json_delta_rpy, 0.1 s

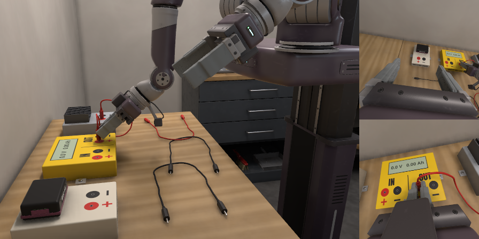R 510 -38 924, 76 -1 -65, 0 -100 1, 11. L 349 301 1137, 80 -1 -60, -3 -100 -1, 94. Base. Camera 467 794 1215, -20 -93 -30, -98 21 0

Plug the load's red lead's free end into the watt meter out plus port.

{"right": {"position": {"x": -0.4, "y": 0.0, "z": -2.1}, "grip": 0.00}, "left": {"position": {"x": -0.6, "y": -0.1, "z": 0.2}}}
